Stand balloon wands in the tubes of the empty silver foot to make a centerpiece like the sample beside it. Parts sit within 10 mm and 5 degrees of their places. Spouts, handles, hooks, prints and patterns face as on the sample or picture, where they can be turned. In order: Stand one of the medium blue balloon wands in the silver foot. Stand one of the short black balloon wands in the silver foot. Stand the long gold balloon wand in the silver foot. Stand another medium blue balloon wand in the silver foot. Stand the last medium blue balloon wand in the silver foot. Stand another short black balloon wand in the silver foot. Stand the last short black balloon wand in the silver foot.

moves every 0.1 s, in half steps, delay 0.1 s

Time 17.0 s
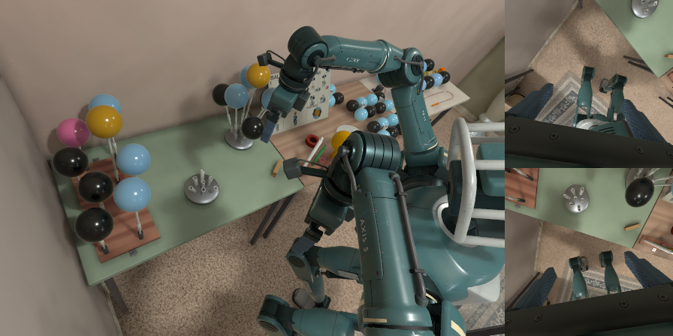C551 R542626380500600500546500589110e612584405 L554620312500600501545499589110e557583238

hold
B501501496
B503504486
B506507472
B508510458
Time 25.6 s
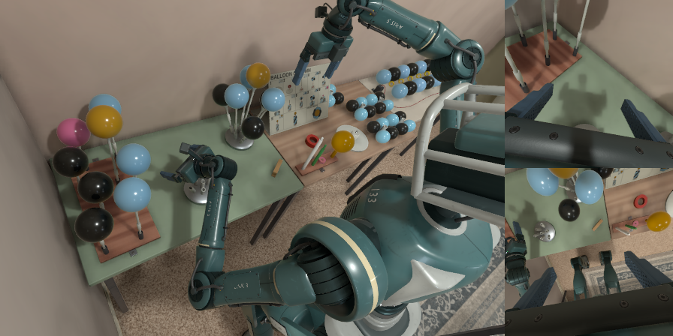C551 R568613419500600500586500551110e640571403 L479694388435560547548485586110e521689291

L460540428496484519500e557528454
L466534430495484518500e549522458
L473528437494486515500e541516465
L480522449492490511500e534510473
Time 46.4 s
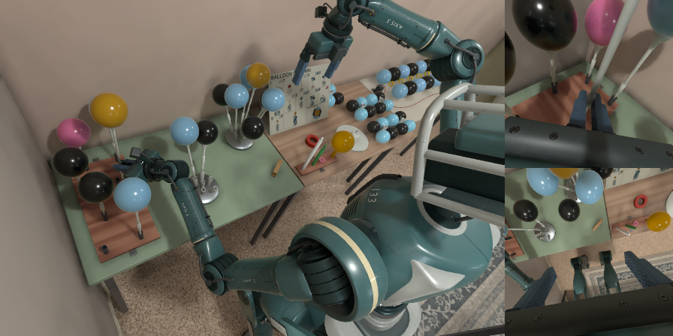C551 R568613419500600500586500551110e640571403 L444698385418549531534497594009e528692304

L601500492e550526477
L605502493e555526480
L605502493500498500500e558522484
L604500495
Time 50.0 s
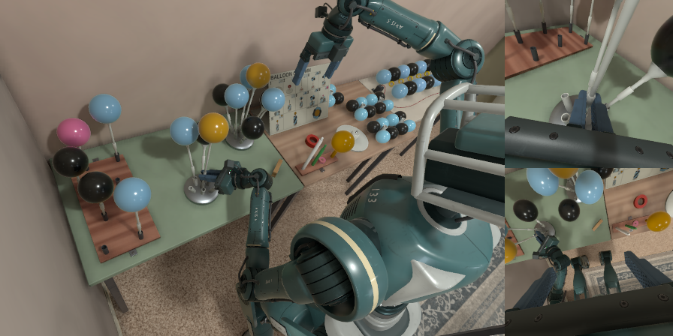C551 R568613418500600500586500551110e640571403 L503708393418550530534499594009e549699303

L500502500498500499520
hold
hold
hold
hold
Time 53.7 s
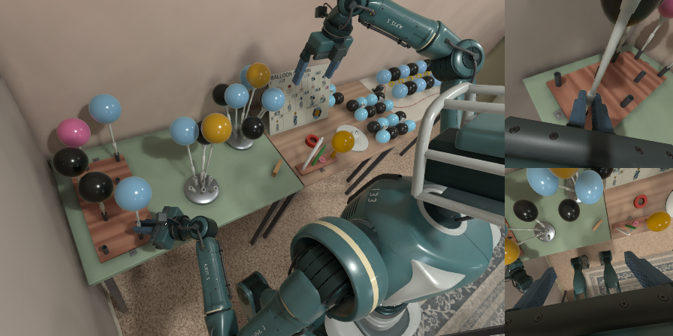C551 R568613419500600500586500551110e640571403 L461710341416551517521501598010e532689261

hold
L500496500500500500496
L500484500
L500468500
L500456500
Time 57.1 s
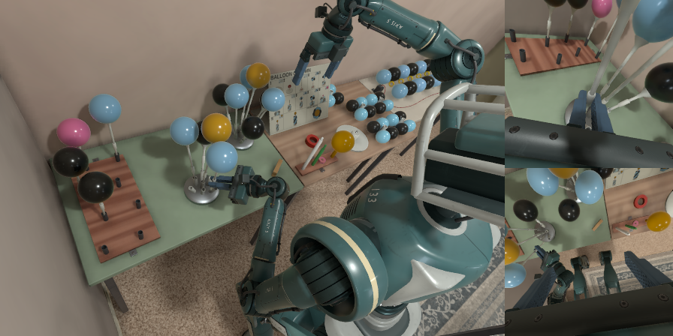C551 R568613419500600500586500551110e640571403 L509695379415544527520480596009e549700295

L483518507
L494520505
L499520504e493500495
L499522504
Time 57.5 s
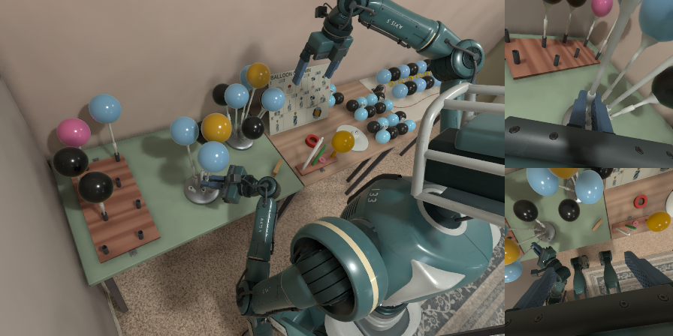C551 R568613419500600500586500551110e640571403 L505699381414543527521480596009e547699294

L499524504
L501530506
L500532507
L499526504
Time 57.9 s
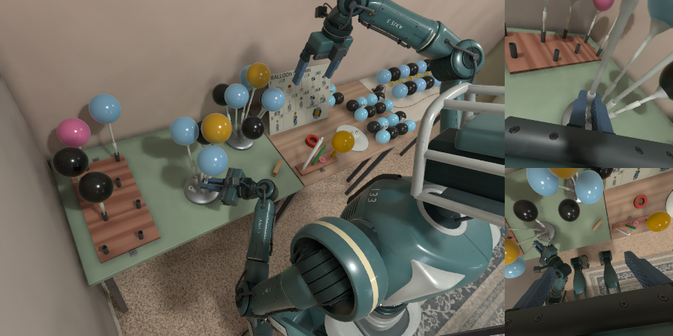C551 R568613419500600500586500551110e640571403 L505705382414543527521480596009e547700293

L500520503
L500512503
hold
hold
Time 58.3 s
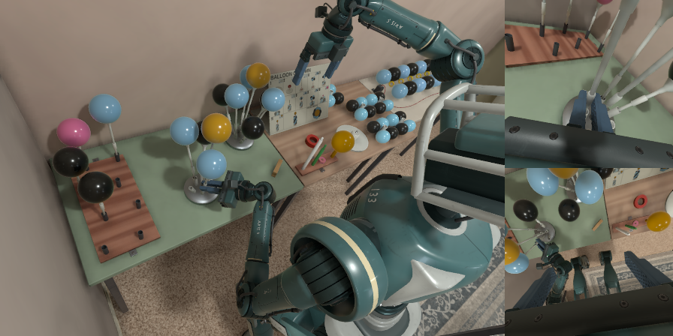C551 R568613418500600500586500551110e640571403 L505708383414543527521480596009e548700293

L500500500500500500519
hold
hold
L500500500
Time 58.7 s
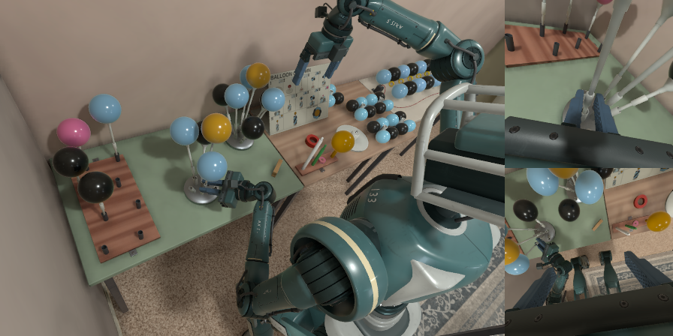C551 R568613419500600500586500551110e640571403 L505708383414543527521480596023e548700293

hold
hold
L508498499
L523496492
L539494483
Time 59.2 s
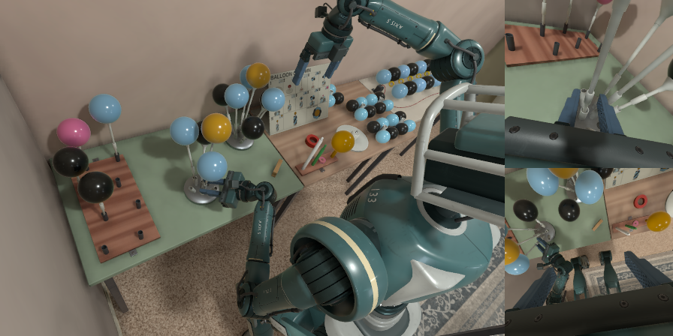C551 R568613419500600500586500551110e640571403 L506708382414543527521480596028e548700293

L552494475498502499500
L545494468500508500500e509500462
L523500460500512500500e490496444
L493506458498516499500e471490430
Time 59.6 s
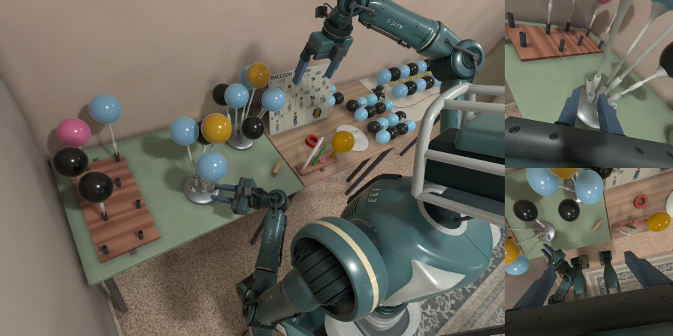C551 R568613419500600500586500551110e640571403 L516707376415543531525481595028e552700288

L461510458497520500500e449478420
L434512466497524500500e429466421
L416512480497526500500e418458433
L407508493496524502500e417454454
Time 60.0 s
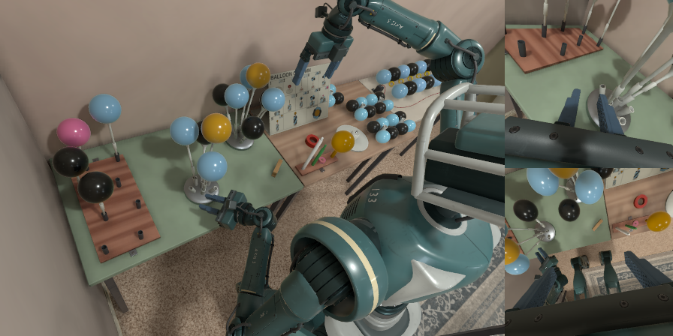C551 R568613418500600500586500551110e640571403 L505710368421544543540482590028e541696271

R500500500 L403506505494520501500e422454475
L404502518494518501500e429458494
L404500528493518503500e434464507
L407498535493516503500e441468522
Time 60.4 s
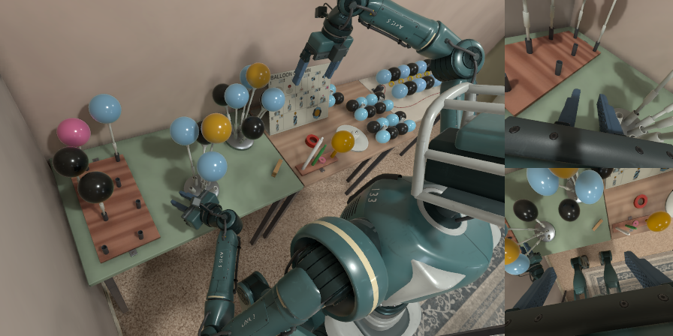C551 R568613418500600500586500551110e640571403 L481711371429545554555487583028e520684265

L411496543494512501500e447472534
L415496548494510501500e453476545
L419496553494510501500
L418494557494508501500
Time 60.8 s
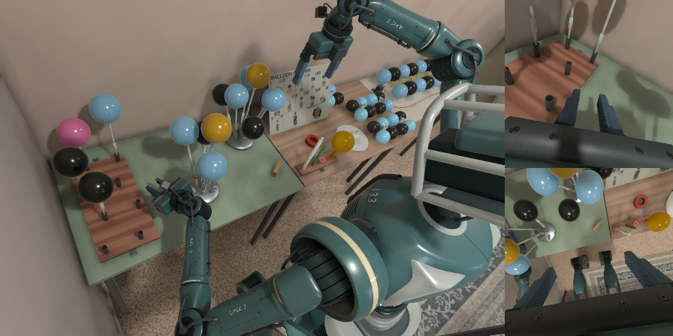C551 R568613418500600500586500551110e640571403 L463710380433546558561490578028e511679272

L422494562493508503500
L427494566493506503500
L429496570494504501500
L435500569496504499500
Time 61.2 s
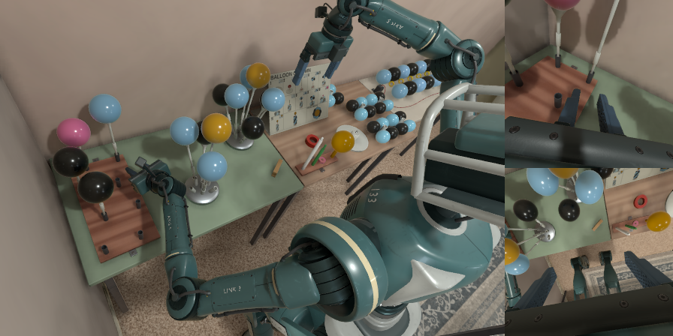C551 R568613418500600500586500551110e640571403 L443708396435548559565495575028e504675292

L440502565496504499500
L448504556
L462508544
L473510532
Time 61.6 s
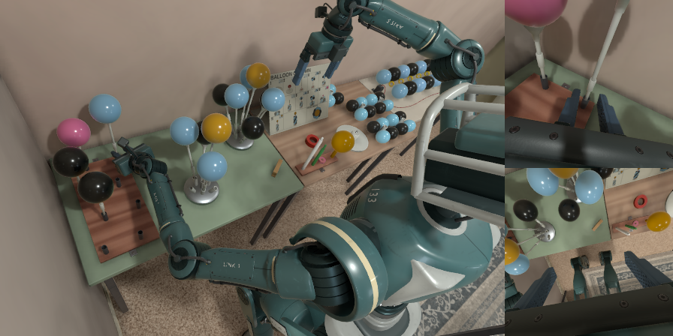C551 R568613418500600500586500551110e640571403 L432708407436549560567495574028e503671306

L476510527
L482508519
hold
hold
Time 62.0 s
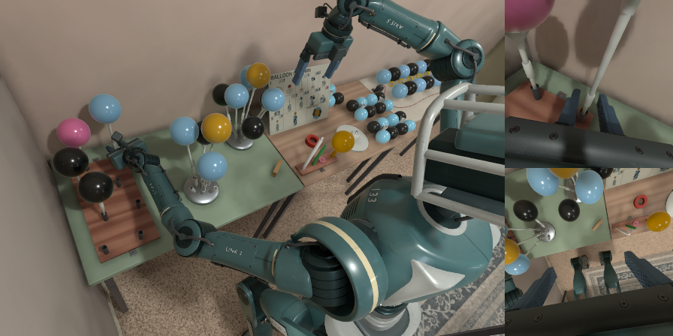C551 R568613419500600500586500551110e640571403 L428709412437549560567496574028e504666318

hold
L500500500499500502478
hold
hold
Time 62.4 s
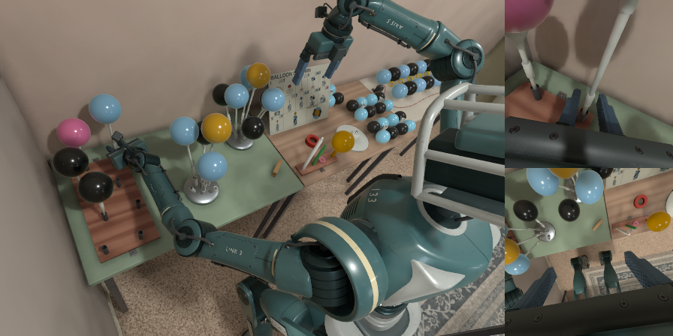C551 R568613418500600500586500551110e640571403 L428709412436549560567497574022e504666318

hold
hold
hold
L502492501500500500496
L500476500
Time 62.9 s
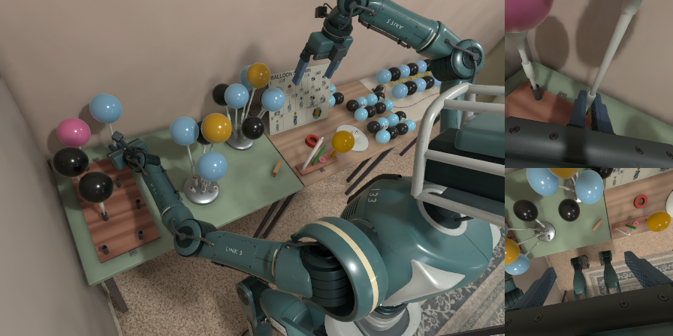C551 R568613418500600500586500551110e640571403 L428709412436549560567497574010e504666318

L500460500
L500450500e481484482
L502456494
L509470484501498498500
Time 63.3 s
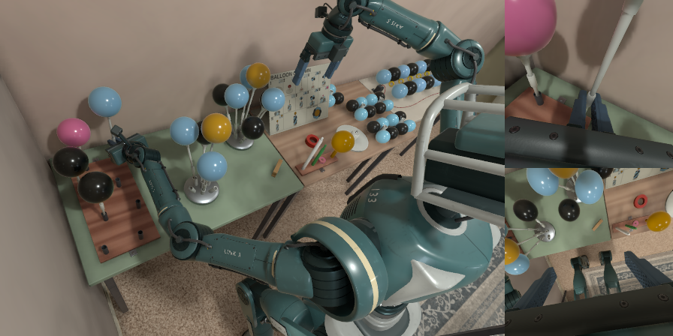C551 R568613418500600500586500551110e640571403 L428700412436549560567497574009e500664313

L519488467501496498500
L531496446500492500500
L542500427499490502500
L550502418499490502500
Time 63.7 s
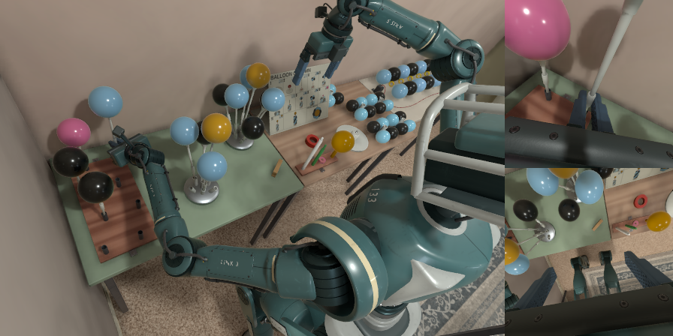C551 R568613419500600500586500551110e640571403 L432698405435549557564496577009e499667304

L557504415499488502500e504512410
L560504415497486500500e505504416
L561502416497488500500e508500423
L563502417498488503500e510498426
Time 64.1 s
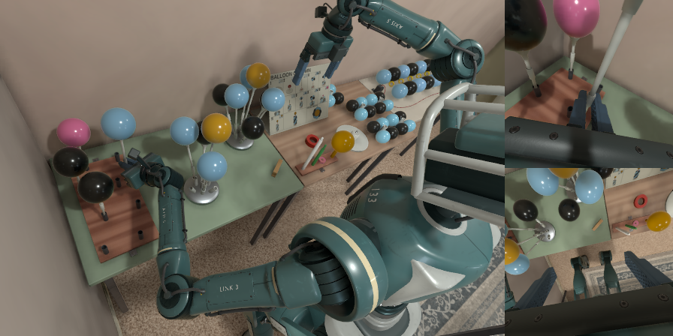C551 R568613418500600500586500551110e640571403 L444698386429549551557498582009e500670284

L565502421498488503500e512494435
L568500423496488502500e513492440
L572500426496488502500e512492448
L577498429496486502500e514494456
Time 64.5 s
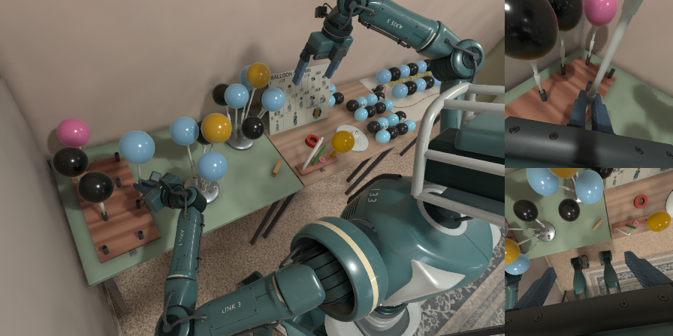C551 R568613418500600500586500551110e640571403 L461698366424549542549501587009e503668266

L579496436496488502500
L583494441495490504500
L587492449493490503500
L592488459493490503500
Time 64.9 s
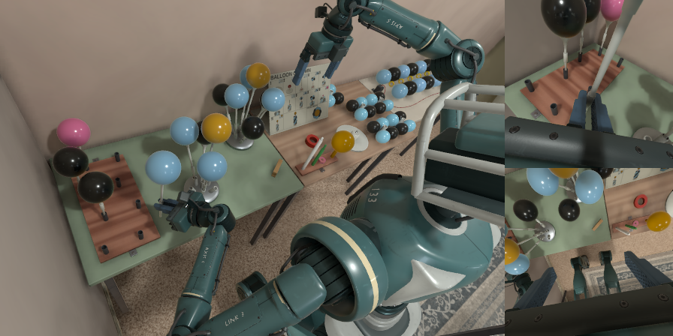C551 R568613418500600500586500551110e640571403 L479697352419549534542505591009e507669259

L597486473492492504500e532546517
L600484490492496504500e537558538
L597482512492500504500e556574552
L594482534491506506500e584586561
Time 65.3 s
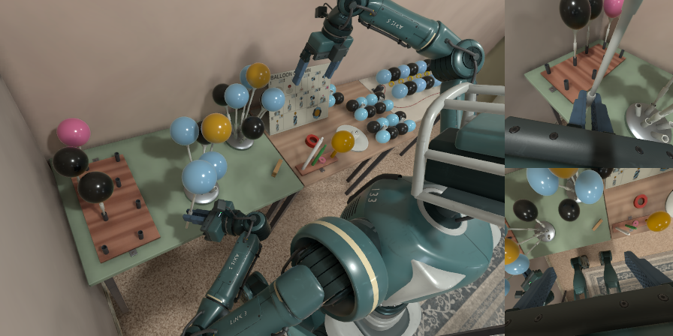C551 R568613418500600500586500551110e640571403 L498694347417548529538511592009e513677263

L587486554493510507500e601584568
L575490570494514505500e604570571
L562494582495518504500e599550565
L551500592496522502500e575530560
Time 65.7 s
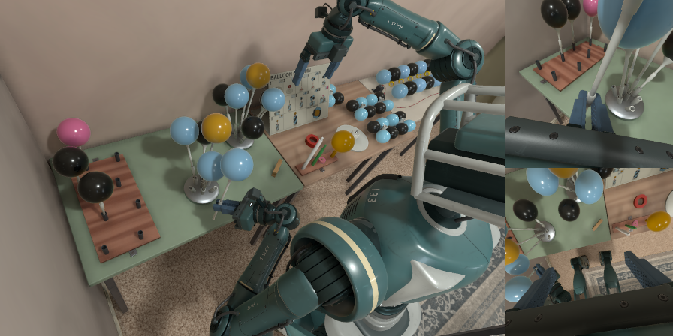C551 R568613418500600500586500551110e640571403 L517690358417546532544518588009e534695277

L540510596498524503500
L530518597499526502500
L520522583500526500500
L512520562500522500500
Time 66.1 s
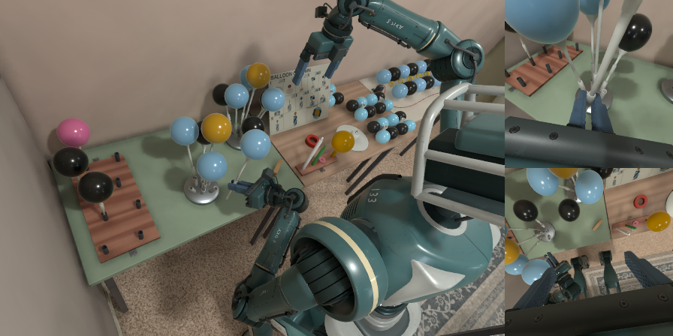C551 R568613418500600500586500551110e640571403 L527692379423546544558521579009e544699291

L505514538501514498500
L501508516
hold
hold
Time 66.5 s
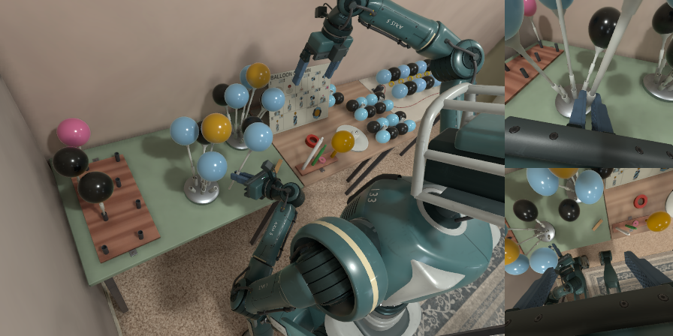C551 R568613418500600500586500551110e640571403 L529695388428546553566520572009e543699294

hold
L482500515
L467500530
L457500541
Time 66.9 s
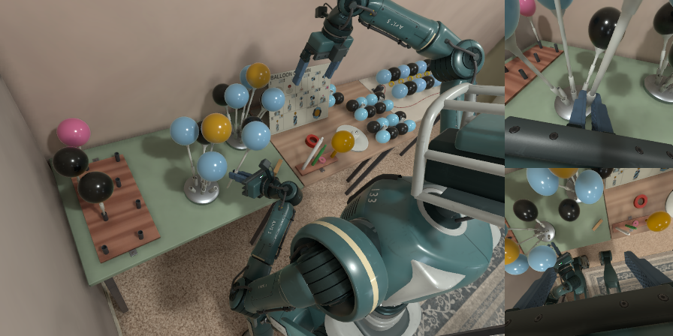C551 R568613418500600500586500551110e640571403 L526695390428546553566520572009e542698294

L453500543e474488530
L458500539
L466502527
L476510517
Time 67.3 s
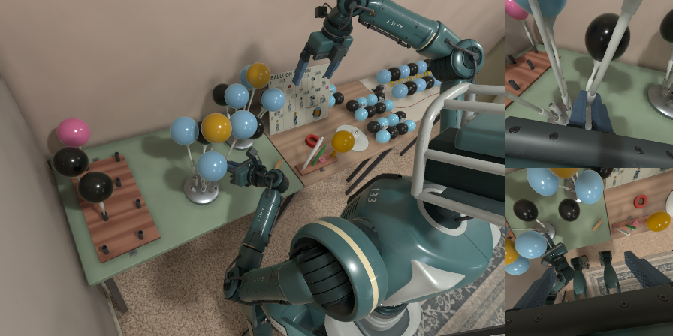C551 R568613418500600500586500551110e640571403 L517695399428546552566520572009e538696301

L483518510
L490522503
L496522499
L496522495
